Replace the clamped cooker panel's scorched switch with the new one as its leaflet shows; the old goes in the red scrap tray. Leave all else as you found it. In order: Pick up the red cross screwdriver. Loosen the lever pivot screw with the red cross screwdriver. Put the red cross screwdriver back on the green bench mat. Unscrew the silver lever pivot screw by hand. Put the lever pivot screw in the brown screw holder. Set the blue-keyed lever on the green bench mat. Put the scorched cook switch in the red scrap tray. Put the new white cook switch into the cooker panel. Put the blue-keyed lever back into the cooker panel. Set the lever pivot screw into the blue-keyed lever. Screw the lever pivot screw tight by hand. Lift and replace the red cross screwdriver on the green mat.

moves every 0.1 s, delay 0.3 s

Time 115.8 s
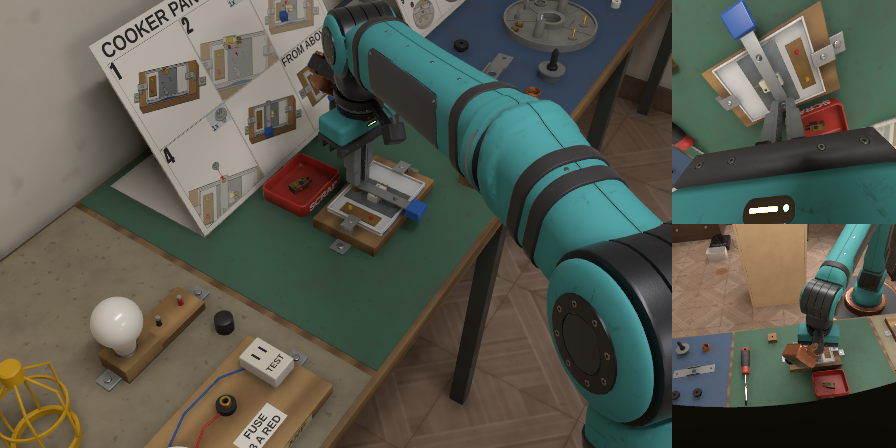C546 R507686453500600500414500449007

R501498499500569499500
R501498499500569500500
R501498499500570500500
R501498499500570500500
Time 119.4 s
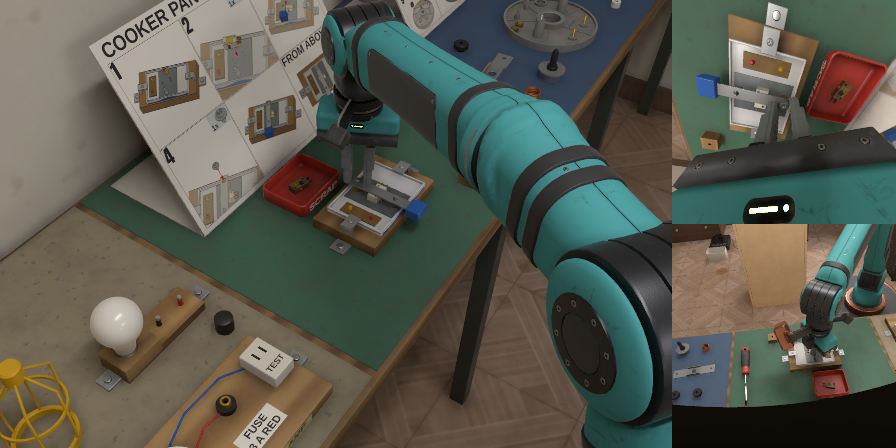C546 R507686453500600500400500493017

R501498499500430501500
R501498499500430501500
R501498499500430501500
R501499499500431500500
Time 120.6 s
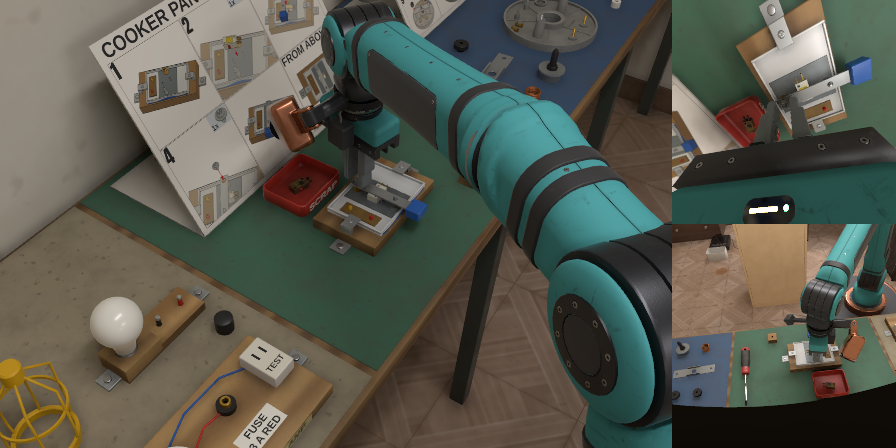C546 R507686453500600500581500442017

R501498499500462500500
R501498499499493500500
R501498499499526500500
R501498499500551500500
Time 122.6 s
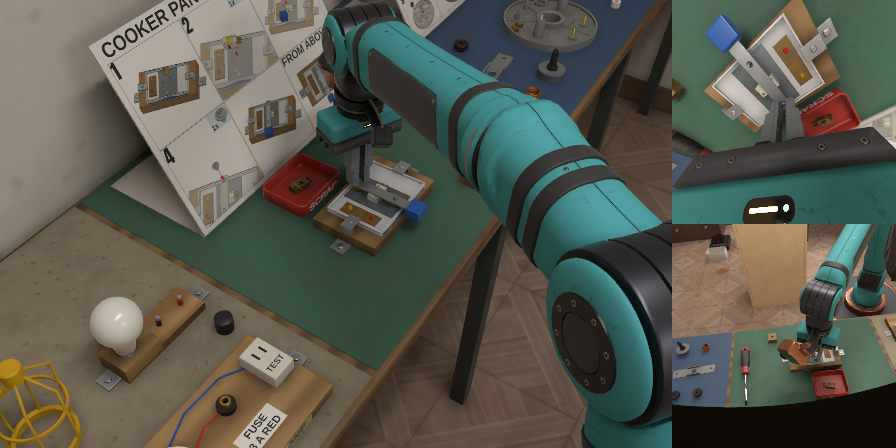C546 R507686453500600500405500467007

R501498499500569499500
R501498499500570499500
R501498499500570500500
R501498499499570500500
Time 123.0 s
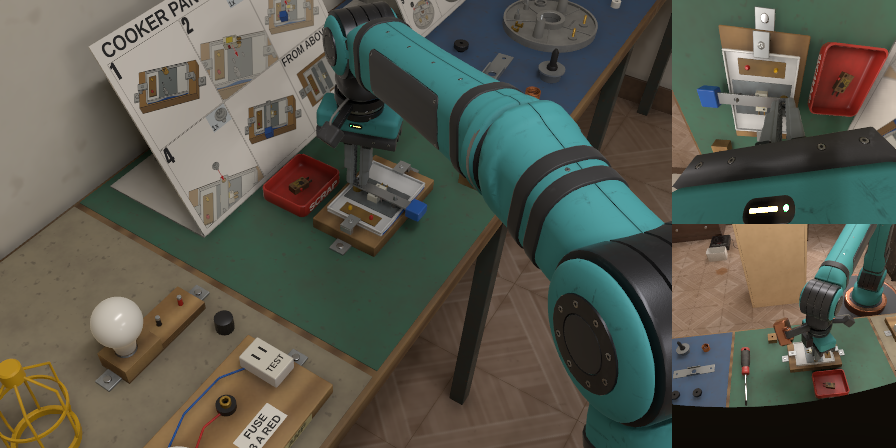C546 R507686453500600500411500546007

R501498499499570500500
R501498499499569500500
R501498499500569500500
R501498499500569500500
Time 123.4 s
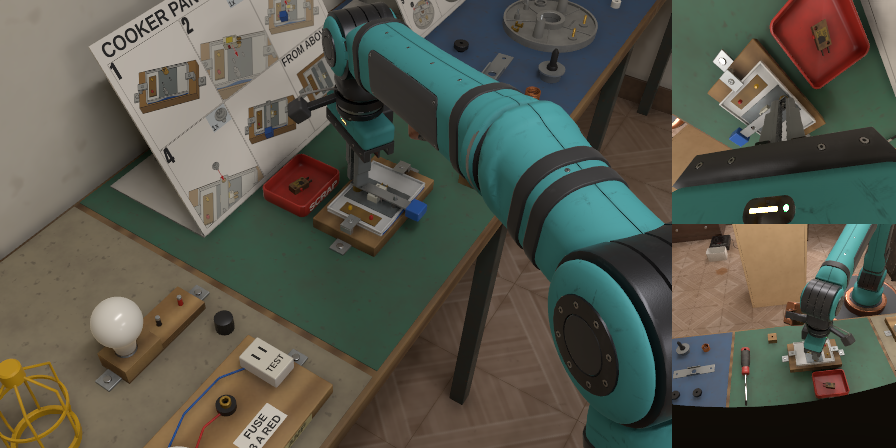C546 R507686453500600500463499593008

R501498499500570500500
R501498499499568500500
R501498499499552501500
hold
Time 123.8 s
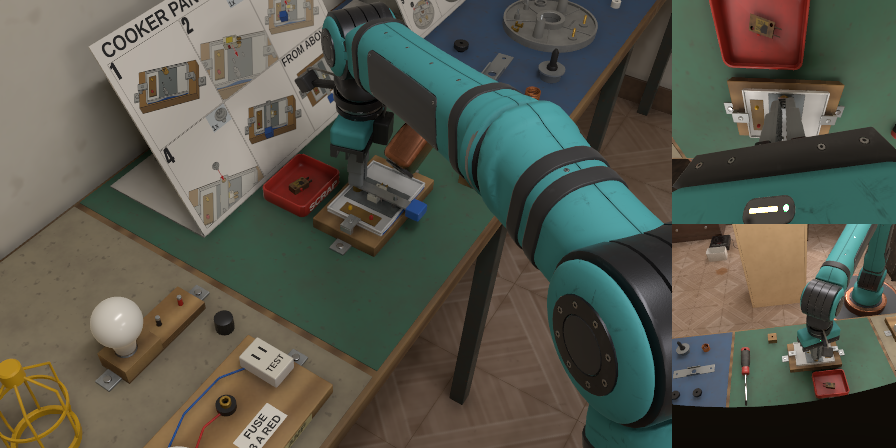C546 R507686453500600501542499591008

R501498499500511501500
hold
hold
hold
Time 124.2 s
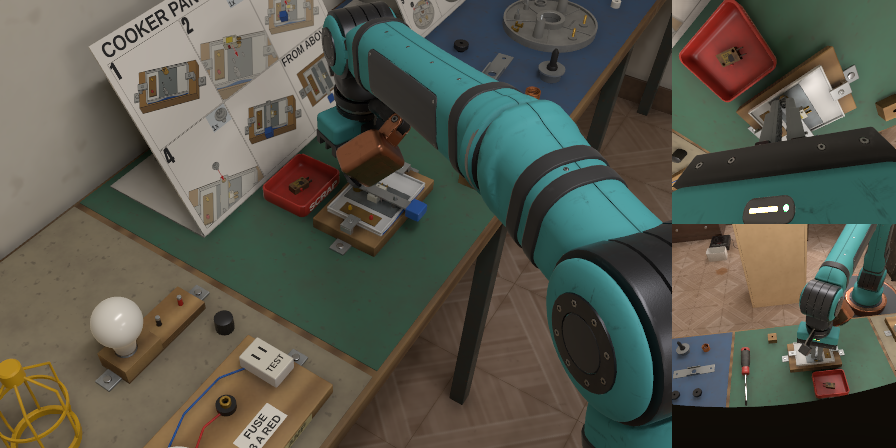C546 R507686453500600500584501555008

R501498499500500500510
R501498499500496500500
R501498499500477500500
R500499499500456500500
R500499499501439500500
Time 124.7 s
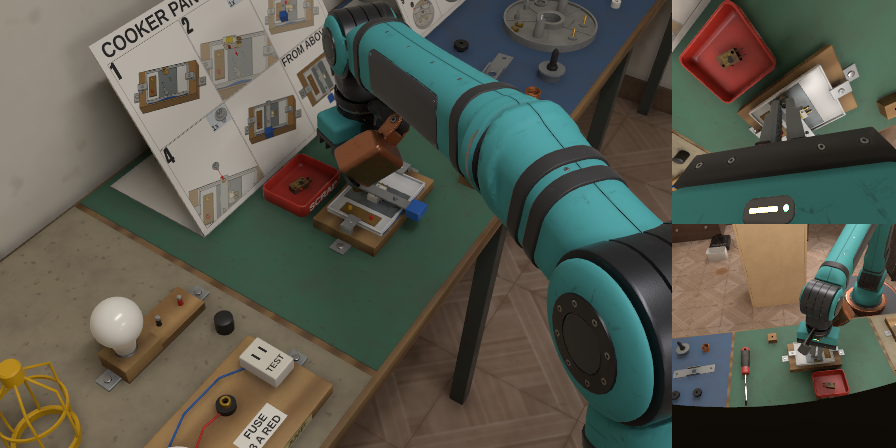C546 R507686453500600500584500554017

R500498499501433500500
R501498499501431500500
R501498499500430500500
R501499499500430500500
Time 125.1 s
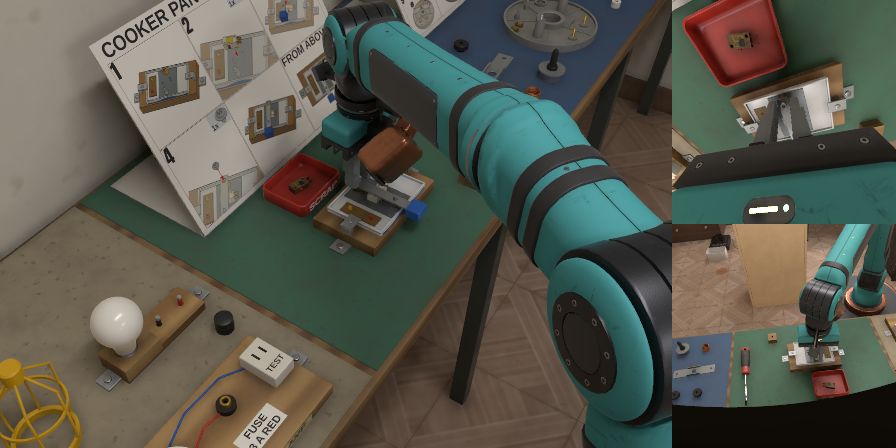C546 R507686453500600500548500588018

R500499499501430500500
R500498499501431500500
R501498498501431500500
R501498499501431500500
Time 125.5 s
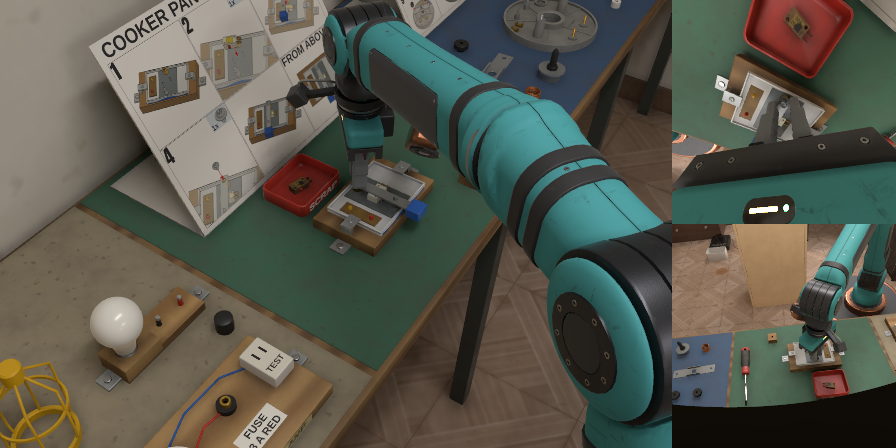C546 R507686453500600499469501595018

R501498499501430500500
R500498499501430500500
R500498499500430500500
R501499499500431500500
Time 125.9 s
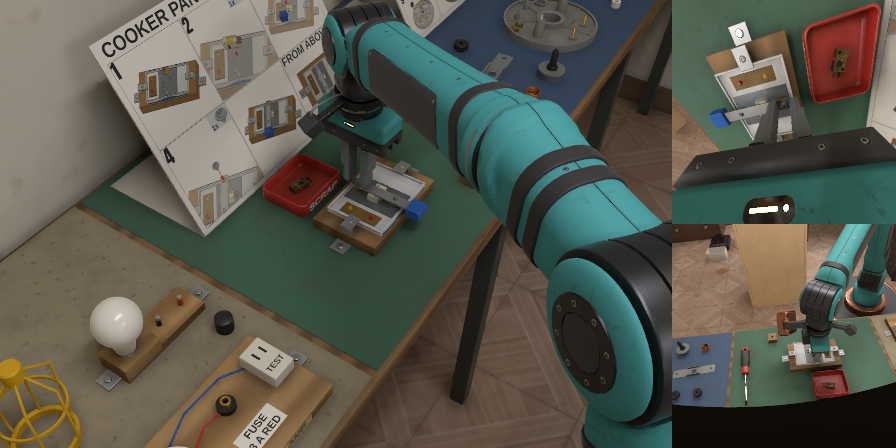C546 R507686453500600500410500543018

R501499499500431500500
R501498499500431501500
R501498499500430501500
R501498499500430501500
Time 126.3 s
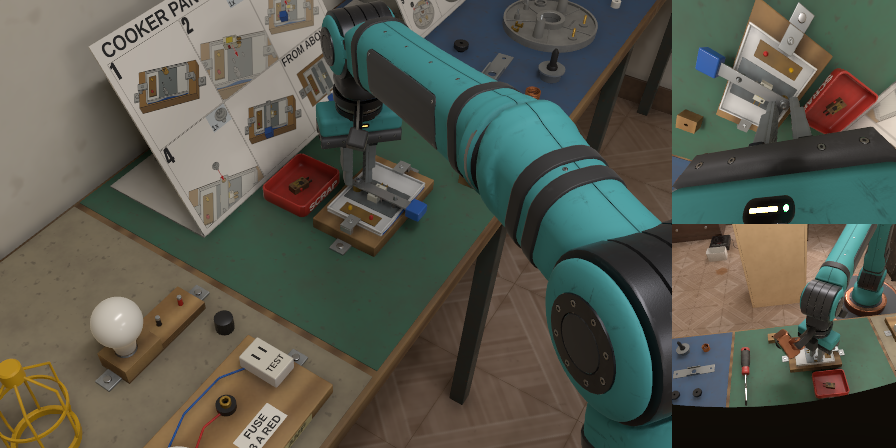C546 R507686453500600500404500473018

R501499499500430500500
R500498499500431500500
R500498499500431500500
R501498499500431501500
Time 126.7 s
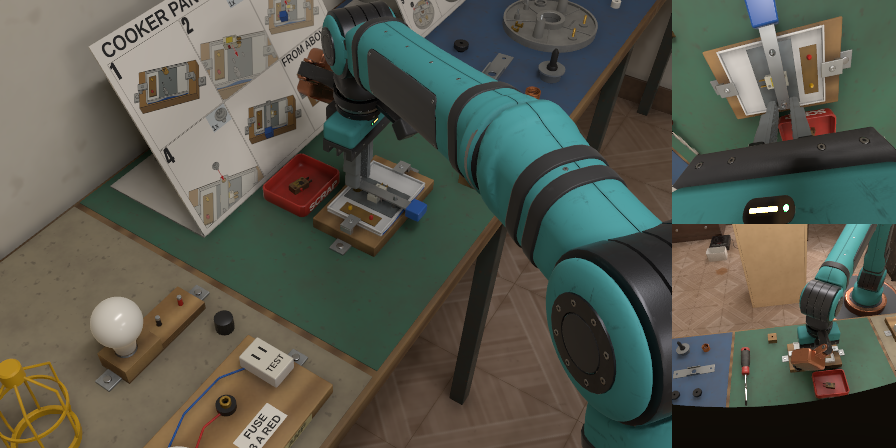C546 R507686453500600500463500407018

R501498499500430501500
R501498499500430500500
R500499499500430500500
R500499499500430500500
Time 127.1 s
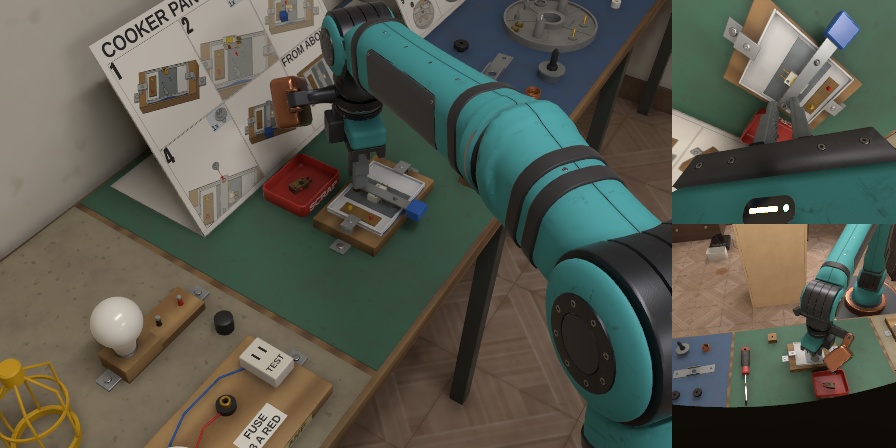C546 R507686453500600500542500409018

R501499499500431500500
R501498499500441500482
R501498499500463500500
R501498499500493500500
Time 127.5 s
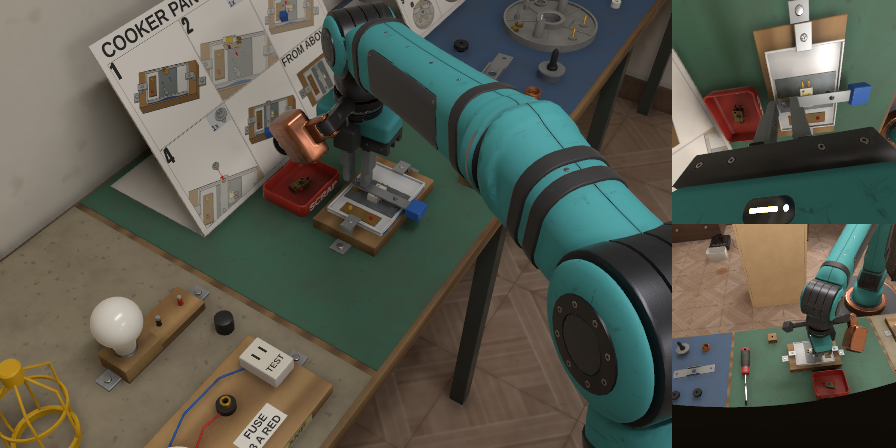C546 R507686453500600500595500469018

R501499499500527500500
R501499499500551500500
R500499499500564500500
R501498499500568500500
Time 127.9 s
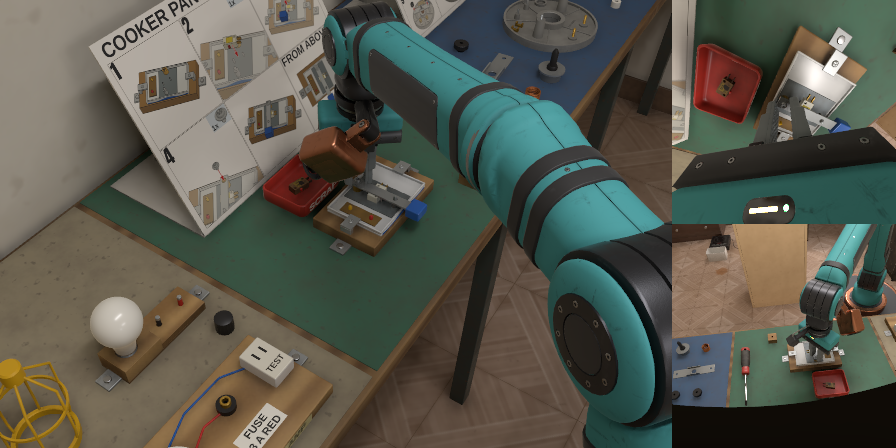C546 R507686453500600500600500505018

R500498499500569500500
R500498499500569500500
R500498499501569501500
R501498499501570501500
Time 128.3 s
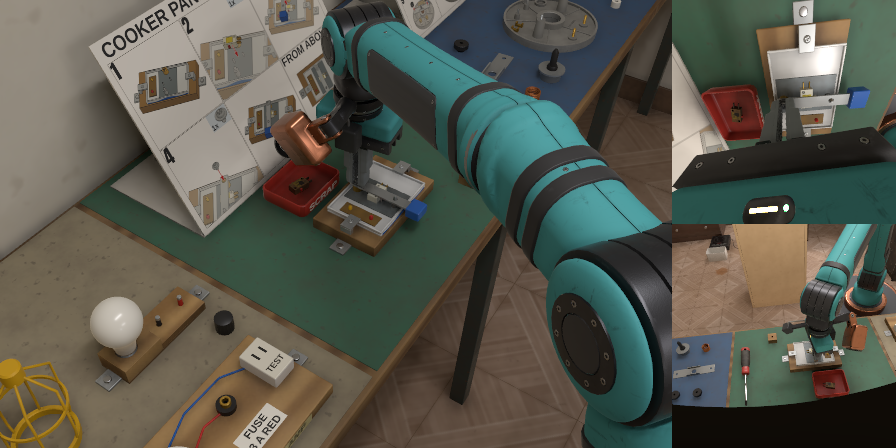C546 R507686453500600500578500438007

R501498499501570500500
R501498499500570500500
R501498499500569500500
R501498499500569500500
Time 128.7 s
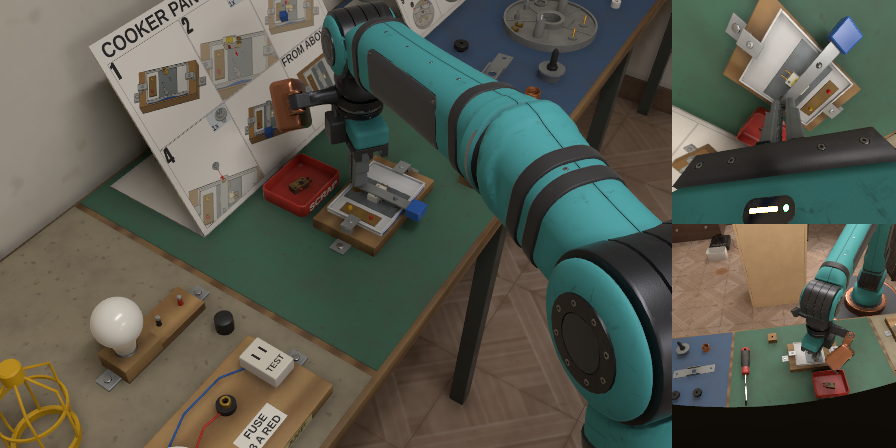C546 R507686453500600500509500400007

R501498499500569500500
R501498499500570499500
R501498499500570499500
R501498499500570499500
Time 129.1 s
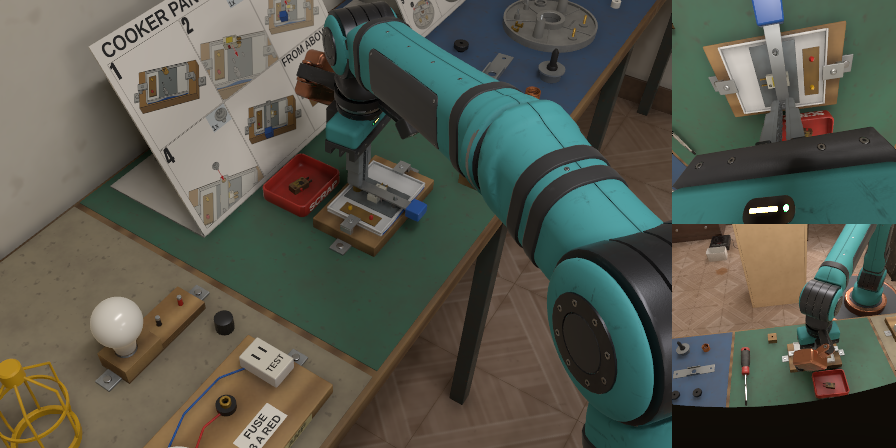C546 R507686453499600500434499425007

R501498499500570499500
R501498499500569499500
R501498499500569500500
R501498499500569500500
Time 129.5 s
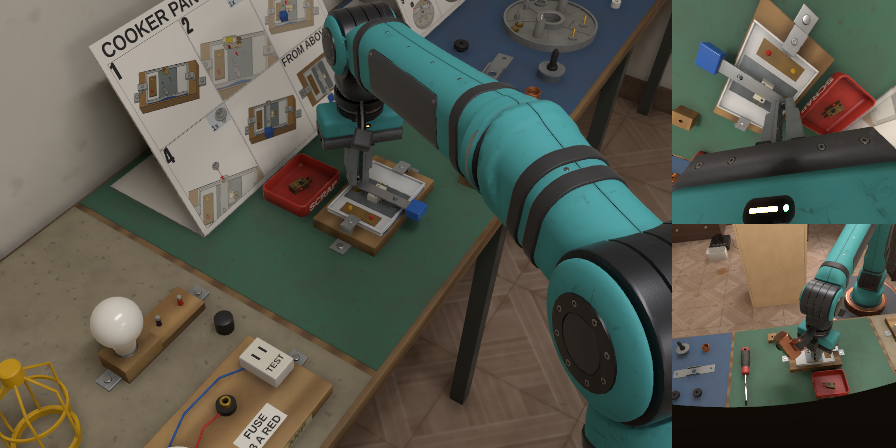C546 R507686453499600500400499497007

R501498499500570500500
R501498499499570500500
R501498499499570500500
R501498499499570500500
